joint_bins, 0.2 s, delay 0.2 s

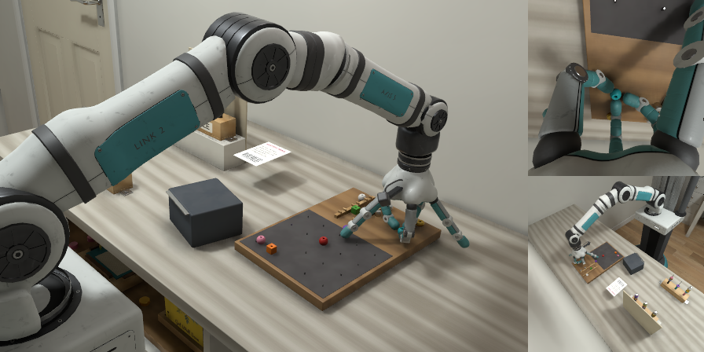R joints 9 60 58 0 62 -49, 756 -107 23, 0 0 -100, 77 64 0, 21, tips 0 -19 132, 112 -37 129, 11 15 132, -11 15 132, -111 -36 131. Torso joints 615. Base. Camera -111 -565 622, 64 62 -46, 71 -70 3

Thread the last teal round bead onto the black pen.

128 128 128 128 128 128 20 128 130 128 128 128 128 127 126 128 128 127 128 128 128 128 128 128 128 128
